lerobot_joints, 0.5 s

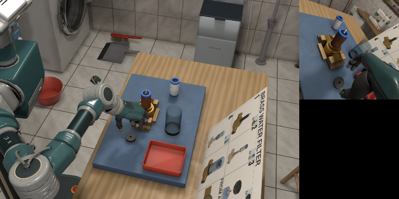R joints 105 48 -96 128 -109 64 -124, 457 -27 102, 0 1 -100, 85 52 1, 56, tips 15 11 124, 24 82 125, 6 82 125, -10 40 66, -22 39 59. Torso joints 605. Camera 628 -849 1061, -9 70 -70, 99 15 1
{"j1.pos": 104.7, "j2.pos": 47.8, "j3.pos": -95.9, "j4.pos": 128.1, "j5.pos": -109.1, "j6.pos": 64.2, "j7.pos": -124.4, "grip.pos": 58, "thumb_x.pos": 15.0, "thumb_y.pos": 11.1, "thumb_z.pos": 124.2, "index_x.pos": 23.7, "index_y.pos": 82.0, "index_z.pos": 125.2, "middle_x.pos": 6.4, "middle_y.pos": 82.0, "middle_z.pos": 125.2, "ring_x.pos": -10.1, "ring_y.pos": 40.4, "ring_z.pos": 65.8, "little_x.pos": -21.7, "little_y.pos": 39.0, "little_z.pos": 59.3, "t1.pos": 604.8}

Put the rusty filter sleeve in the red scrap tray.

{"j1.pos": 114.6, "j2.pos": 29.1, "j3.pos": -90.7, "j4.pos": 113.6, "j5.pos": -99.2, "j6.pos": 74.9, "j7.pos": -114.0, "grip.pos": 59, "thumb_x.pos": 14.9, "thumb_y.pos": 11.4, "thumb_z.pos": 124.2, "index_x.pos": 23.6, "index_y.pos": 82.2, "index_z.pos": 125.2, "middle_x.pos": 6.3, "middle_y.pos": 81.8, "middle_z.pos": 125.1, "ring_x.pos": -10.1, "ring_y.pos": 40.4, "ring_z.pos": 66.0, "little_x.pos": -21.0, "little_y.pos": 39.5, "little_z.pos": 58.5, "t1.pos": 604.0}
